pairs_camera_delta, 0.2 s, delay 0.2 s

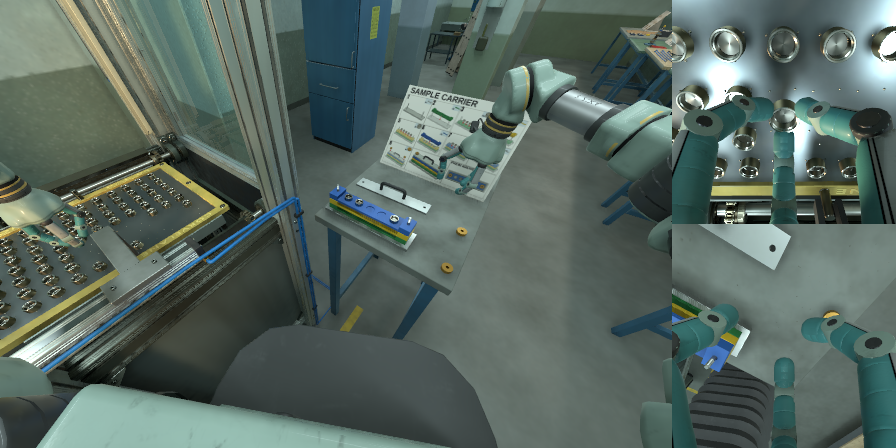R 331 -110 609, -11 61 78, 79 53 -30, 48, tips 0 -47 147, 21 12 147, -21 13 146. L -675 39 580, 0 68 74, 12 -73 67, 20, tips 0 18 146, 15 -9 146, -15 -9 146. Base. Head 8 47. Camera 532, 0 -68 -73

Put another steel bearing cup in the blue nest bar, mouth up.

R: position x=+0 y=+0 z=+0 grip=+1 thumb thumb_x=+0 thumb_y=+0 thumb_z=+0 index index_x=+0 index_y=+0 index_z=-1 middle middle_x=+0 middle_y=+0 middle_z=+0 | L: position x=+0 y=-4 z=-4 rotation rx=-0.1 ry=+0.0 rz=+0.0 grip=-15 thumb thumb_x=+0 thumb_y=-5 thumb_z=-2 index index_x=-6 index_y=+3 index_z=-3 middle middle_x=+7 middle_y=+4 middle_z=-3 | base forward=+0 left=+0 turn_left=+0.0 | head pan=-0.1 tilt=+0.0
